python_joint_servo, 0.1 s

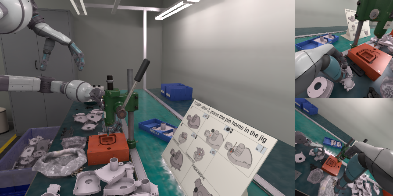R joints 152 39 -77 121 86 -100 81, 600 -38 1172, 0 0 -100, 100 0 0, 119, tips 21 -14 152, 30 130 154, 6 130 155. L joints 109 54 -81 96 106 -39 15, 793 128 804, -23 -56 -80, -91 42 -3, 19, tips 22 -37 153, 34 -76 154, 9 -78 154. Torso joints 284. Base. Camera 724 -904 1231, 26 94 -23, 96 -27 1
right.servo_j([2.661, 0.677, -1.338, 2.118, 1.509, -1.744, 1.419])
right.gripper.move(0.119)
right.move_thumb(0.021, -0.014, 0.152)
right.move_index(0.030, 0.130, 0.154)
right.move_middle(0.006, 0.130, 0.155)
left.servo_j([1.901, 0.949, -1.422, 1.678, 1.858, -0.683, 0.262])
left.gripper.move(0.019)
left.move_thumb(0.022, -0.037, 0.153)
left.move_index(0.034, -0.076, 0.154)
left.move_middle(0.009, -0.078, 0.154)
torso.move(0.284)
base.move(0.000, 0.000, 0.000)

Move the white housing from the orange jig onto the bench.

right.servo_j([2.661, 0.677, -1.339, 2.117, 1.509, -1.744, 1.419])
left.servo_j([1.899, 0.948, -1.421, 1.674, 1.860, -0.684, 0.259])
left.gripper.move(0.006)
left.move_thumb(0.021, -0.037, 0.153)
left.move_index(0.034, -0.075, 0.154)
left.move_middle(0.009, -0.077, 0.154)
